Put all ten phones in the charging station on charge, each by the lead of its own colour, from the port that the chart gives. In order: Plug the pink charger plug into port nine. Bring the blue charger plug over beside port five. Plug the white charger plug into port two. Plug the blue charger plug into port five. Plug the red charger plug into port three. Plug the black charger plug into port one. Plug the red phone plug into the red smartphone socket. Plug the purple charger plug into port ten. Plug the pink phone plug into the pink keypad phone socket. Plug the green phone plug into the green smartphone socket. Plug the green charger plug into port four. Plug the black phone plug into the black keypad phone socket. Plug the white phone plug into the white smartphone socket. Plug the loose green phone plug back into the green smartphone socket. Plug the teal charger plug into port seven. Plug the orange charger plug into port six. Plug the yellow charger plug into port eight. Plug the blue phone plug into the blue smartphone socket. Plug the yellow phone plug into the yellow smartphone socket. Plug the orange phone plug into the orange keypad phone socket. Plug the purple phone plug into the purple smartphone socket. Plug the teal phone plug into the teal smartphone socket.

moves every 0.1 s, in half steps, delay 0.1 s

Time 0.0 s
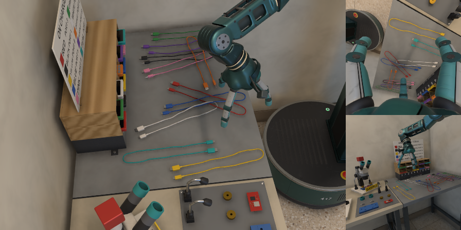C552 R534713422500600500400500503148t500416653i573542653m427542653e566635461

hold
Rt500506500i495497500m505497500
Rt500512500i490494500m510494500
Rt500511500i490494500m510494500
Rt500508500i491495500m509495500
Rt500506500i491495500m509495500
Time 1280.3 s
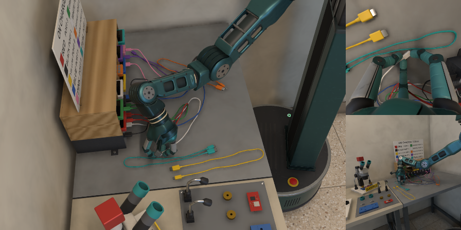C552 R476766417492600499420494559014t500489653i523513653m492505653e519718467

Rt500511496m510494494
Rt500513495
Rt500514493
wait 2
R499500502499500502500
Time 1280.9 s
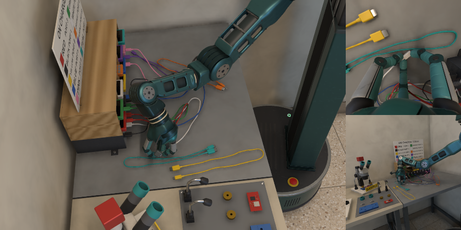C552 R476766417492600499420494559014t500491653i524514653m492505653e519718467

R499490502498500506500
R501480502494500513500t500500499
R504472501493500519500t500500498
R504480501494500513500
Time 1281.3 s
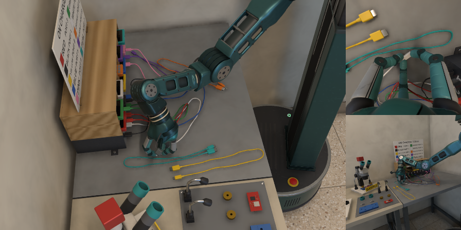C552 R476763417485599496420491560014t500490653i523513653m492505653e522723468

R502492501t500505496
Rt500509496
Rt500512496
hold
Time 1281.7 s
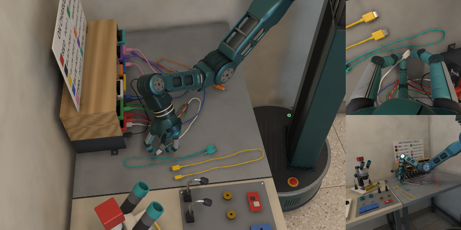C552 R476761417481598494421489560014t500489653i523513653m494504652e523724469

hold
Rt500502499
Rt500504498
Rt500506497
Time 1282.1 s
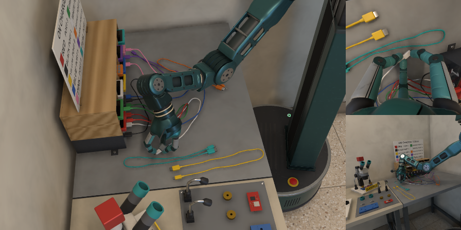C552 R476761417481598494421489560014t500489654i523513653m493504653e523724469

Rt500509495
Rt500512494i495497501
Rt500514493
Rt500515492i494497500
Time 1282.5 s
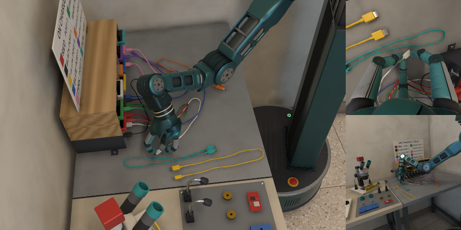C552 R476761417481598494421489560012t500490653i521512654m493504652e523724469

Rt500515493i493496499
Ri492495498
hold
hold
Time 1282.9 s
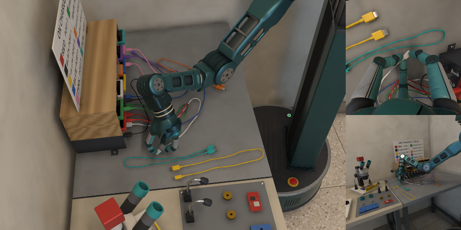C552 R476761417481598494421489560011t500491653i520511655m492505653e523724469

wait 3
R500496500
R500488500e500490500
R500474500e500474500
R500460500e500462500
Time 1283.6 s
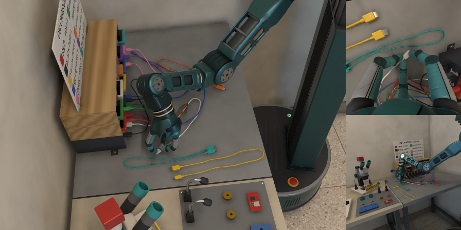C552 R476758417481598494421489560011t500491653i520511655m492505653e523722469

R500450500e499456498
R500452500e499458498
R500456500e500460500
R501460502e500462500
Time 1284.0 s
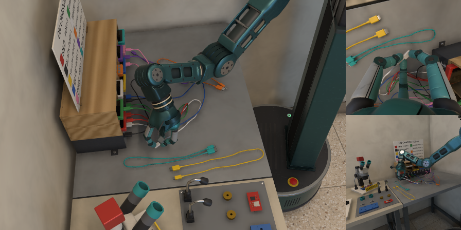C552 R476750417481598494421489560011t500491653i520511655m492505653e523713468

R500462500e502462501
R500462500e502462501
R500464500e502462501
R500462500e502460501
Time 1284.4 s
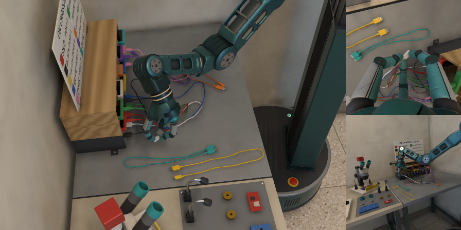C552 R476741417481598494421489560011t500491653i520511655m492505653e523704468

R500460500e500458500
R500458500e500458500
R499460502e502460501
R499460502e502460501
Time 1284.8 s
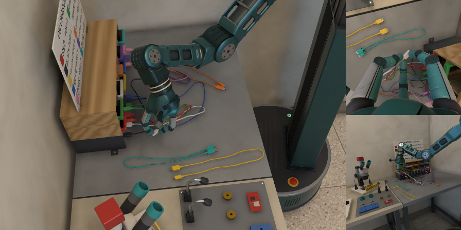C552 R476733417481598494421489560011t500491653i520511655m492505653e523696468

R500462500e502460501
R500470500e504464501
R502484501e504478501
hold
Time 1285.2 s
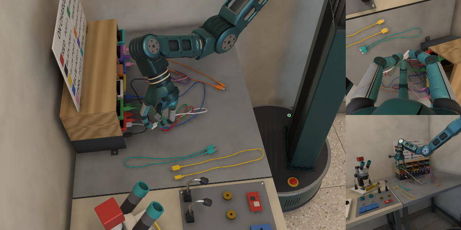C552 R476725417481598494421489560011t500491653i520511655m492505653e523688469

hold
R498498499
hold
hold
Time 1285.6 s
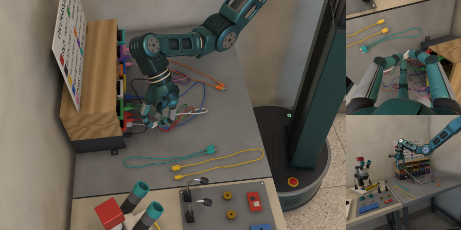C552 R476726417481598494421489560011t500491653i520511655m492505653e523689469

R506496500493500510500
R518492503482498526500
R528490512473500538500
R532486526467502543500
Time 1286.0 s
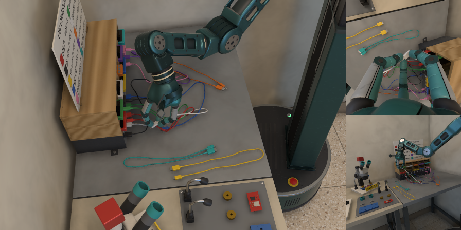C552 R479724418466592483423483561010t500491653i520511655m492505653e531699474

R516492548469510545500
R487502575470520548500
R460510589473524551500
R447516591481526551500
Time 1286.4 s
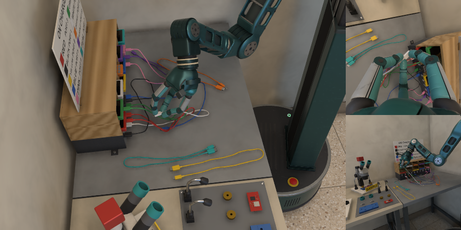C552 R478723429439573471436475572010t500491653i520511655m492505653e549716491

R442518588492526550500
R441518585500526546500
R438518578503522540500
R437518569507520533500
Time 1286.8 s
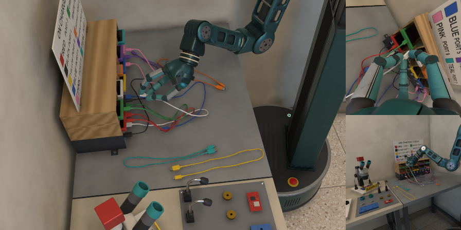C552 R465725447413546481461461583010t500491653i520511655m492505653e561721501

R440514552509516521500
R444508528505510512500
R462504510503504505500
R483502501
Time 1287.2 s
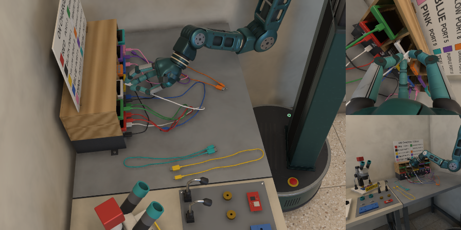C552 R453727457406534491474453585010t500491653i520511655m492505653e559721502

hold
hold
R502500501
hold
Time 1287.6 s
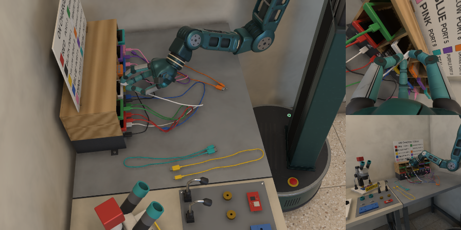C552 R452727457406534491475453584010t500491653i520511655m492505653e559721501

hold
hold
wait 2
R489500501
R481498501
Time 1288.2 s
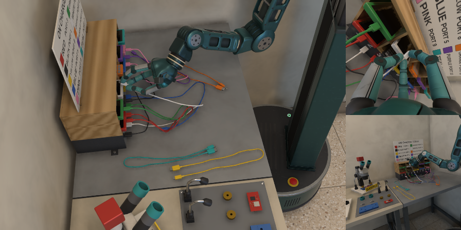C552 R451727457406534491475453584010t500491653i520511655m492505653e558721501

R487492501
R498486499
R504482501
R506484500
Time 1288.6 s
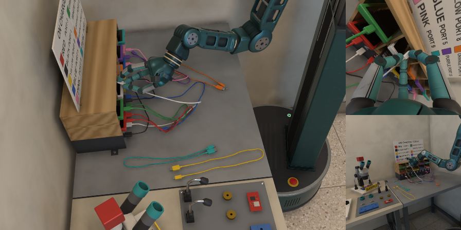C552 R450725457406534491474453584008t500492653i517510654m492505653e557720501

R506484500
R506486502t500498500
R504486501t500496501
R502486501t500494501
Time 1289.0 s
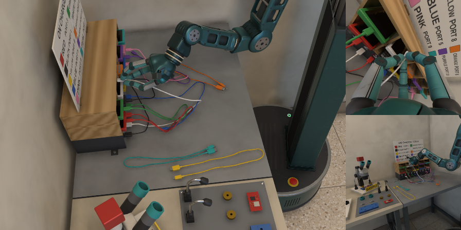C552 R451722457406534491475453584002t500490653i513508653m498501650e556720501

R502490499t500496500i498499499m505497497
R502494501t500500499m503498498
Rt500504499i498499499
hold
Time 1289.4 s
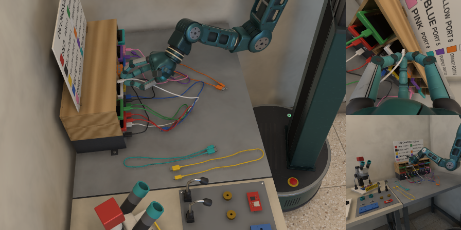C552 R451721457406534491475453584001t500489653i513507652m500500648e556720500

Rt500506500
Rt500503499
Rt500503499
Rt500502499
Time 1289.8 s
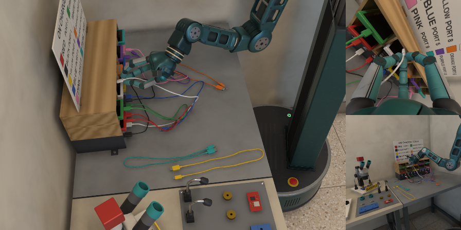C552 R451721457406534491475453584001t500489654i512507652m500500649e556720500

hold
Rt500502499
hold
hold
hold
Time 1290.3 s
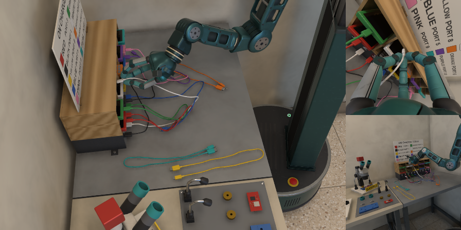C552 R451721457406534491475453584000t500489654i512507652m500500649e556720500

hold
Ri495497500m493504504
hold
hold
hold
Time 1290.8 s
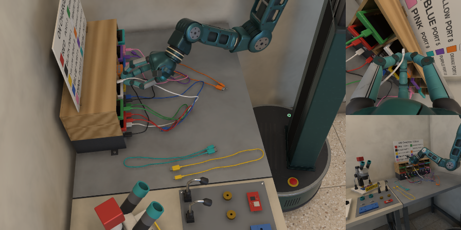C552 R451721457406534491475453584003t500489654i509505653m494504652e556720500

Rt500504498i496498499
Rt500506497i494497498
Rt500507496i493496497
Rt500508496i492495496
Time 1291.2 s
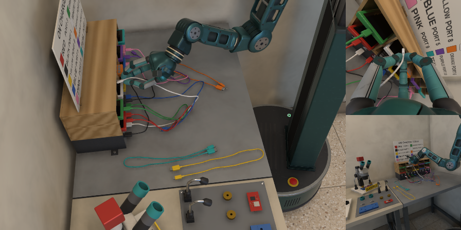C552 R451721457406534491475453584002t500491653i508505653m493504653e556720500

Rt500509495i491495495
hold
hold
hold
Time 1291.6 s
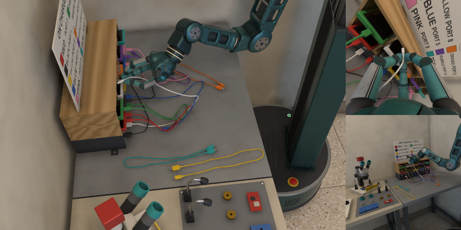C552 R451721457406534491475453584001t500492652i508504653m492504653e556720500

R520502502499500502500
R543506504502502507500
R552514506508504517500
R549520512514506525500
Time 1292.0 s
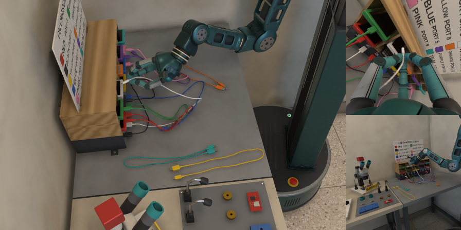C552 R459723458404527494480448583001t500492652i508504653m492504653e564722503

R533534516521508529500
R514544518523508529500
R490544514521506522500
R477536508515504513500
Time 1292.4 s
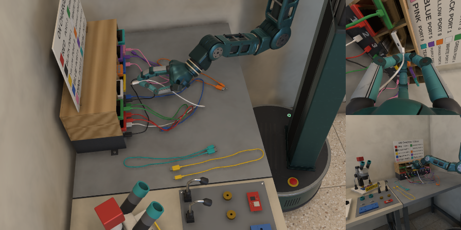C552 R461729462401510501494435575001t500492652i508504653m492504653e574724507

R481520503
hold
R500500500500500500500
hold
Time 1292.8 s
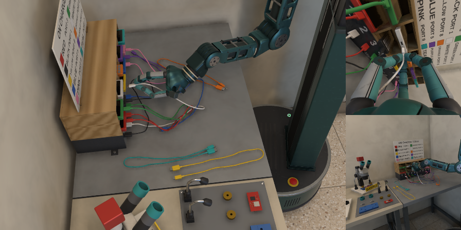C552 R459732462400508502496432573001t500492652i508504653m492504653e573723506

hold
hold
hold
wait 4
R497502495507504504500
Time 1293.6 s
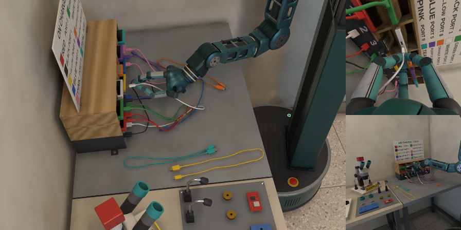C552 R459732462400508502496432573001t500492652i508504653m492504653e573723506

R497504489514508508500
R498504485518510509500
R497504487516510509500
R492502492
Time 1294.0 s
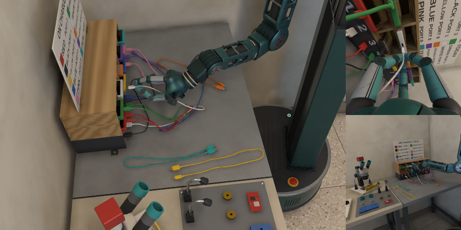C552 R458733460400501509505424565001t500492652i508504653m492504653e570723504

R488500497504502501500
hold
R498500501500500500500
hold
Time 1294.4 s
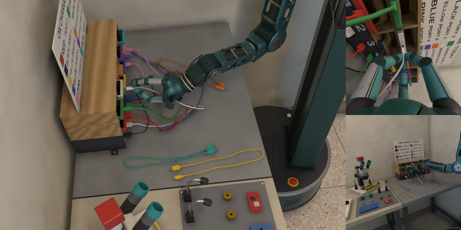C552 R457733459401500510506423564001t500492652i508504653m492504653e569723503

hold
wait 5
R504500501513500506500
R508500502524498509500
R504500501519498505500
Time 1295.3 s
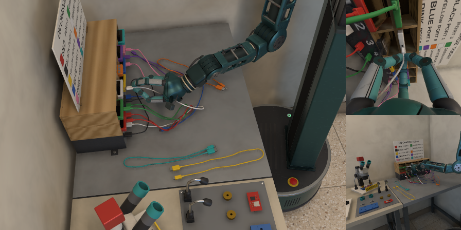C552 R458733459401496509509418557001t500492652i508504653m492504653e570723503

R496500501
R492500500
R492500500
R494500498
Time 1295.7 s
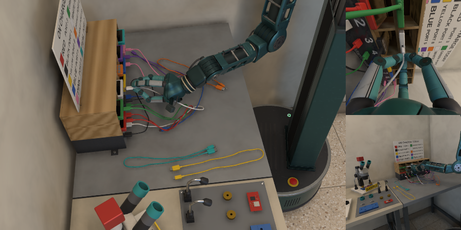C552 R456733459401495509509417554001t500492652i508504653m492504653e569723503

R496502499
hold
R498500501
R498498501
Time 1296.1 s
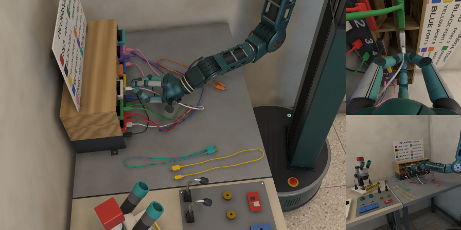C552 R456733459401495509509417554001t500492652i508504653m492504653e568723502

R496496501
R496496499
hold
R497500497
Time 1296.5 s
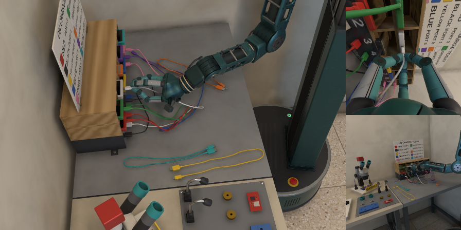C552 R456732459401495509509417554001t500492652i508504653m492505653e568723502

R496502499
hold
R496500501
hold
